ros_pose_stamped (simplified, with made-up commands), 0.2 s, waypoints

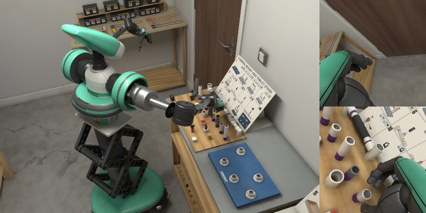R 447 -444 75, 0 0 -100, 100 5 0, 36, tips 15 21 125, 24 72 125, 7 72 125, -10 40 66, -21 39 60. L 533 157 308, 0 0 -100, -100 0 0, 96, tips 15 12 123, 21 -106 124, 4 -106 125, -12 -107 122, -28 -104 102. Base. Camera -707 -1075 1298, 55 51 -66, 63 -77 -7
right_pose: {position: {x: 0.4469, y: -0.4436, z: 0.0749}, orientation: {x: -0.689, y: -0.724, z: -0.001, w: 0.000}}
right_gripper: {position: 0.0363}
right_thumb: {thumb_x: 0.0149, thumb_y: 0.0208, thumb_z: 0.1245}
right_index: {index_x: 0.0236, index_y: 0.0721, index_z: 0.1252}
right_middle: {middle_x: 0.0065, middle_y: 0.0722, middle_z: 0.1250}
right_ring: {ring_x: -0.0097, ring_y: 0.0402, ring_z: 0.0663}
right_little: {little_x: -0.0211, little_y: 0.0392, little_z: 0.0599}
left_pose: {position: {x: 0.5328, y: 0.1569, z: 0.3076}, orientation: {x: 0.707, y: -0.707, z: 0.000, w: 0.001}}
left_gripper: {position: 0.0960}
left_thumb: {thumb_x: 0.0151, thumb_y: 0.0120, thumb_z: 0.1231}
left_index: {index_x: 0.0211, index_y: -0.1057, index_z: 0.1242}
left_middle: {middle_x: 0.0040, middle_y: -0.1062, middle_z: 0.1253}
left_ring: {ring_x: -0.0125, ring_y: -0.1069, ring_z: 0.1215}
left_little: {little_x: -0.0281, little_y: -0.1044, little_z: 0.1022}
base: {forward: 0.0000, left: 0.0000, turn_left: 0.000}

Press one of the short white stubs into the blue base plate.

right_pose: {position: {x: 0.4476, y: -0.4429, z: 0.0555}, orientation: {x: -0.689, y: -0.724, z: -0.001, w: -0.001}}
right_gripper: {position: 0.0361}
right_thumb: {thumb_x: 0.0152, thumb_y: 0.0202, thumb_z: 0.1244}
right_index: {index_x: 0.0236, index_y: 0.0722, index_z: 0.1252}
right_middle: {middle_x: 0.0065, middle_y: 0.0719, middle_z: 0.1254}
right_ring: {ring_x: -0.0098, ring_y: 0.0402, ring_z: 0.0669}
right_little: {little_x: -0.0205, little_y: 0.0392, little_z: 0.0600}
left_pose: {position: {x: 0.5331, y: 0.1567, z: 0.3074}, orientation: {x: 0.707, y: -0.707, z: -0.001, w: 0.002}}
